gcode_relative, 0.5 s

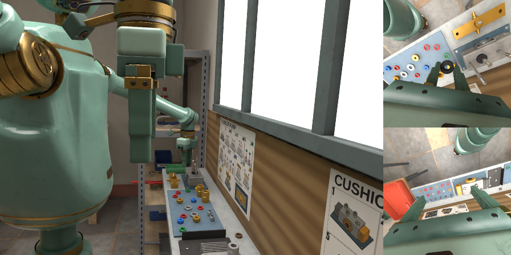R 276 -401 414, 0 0 -100, 0 100 0, 110. L 402 402 135, 0 -1 -100, 60 80 -1, 32. Base. Camera 300 -714 480, 11 98 -16, 99 -10 3

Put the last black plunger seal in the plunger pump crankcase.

T2 G91 G1 X27.8 Y117.3 Z9.0 A0.4 B0.1 C-13.6 S30.3
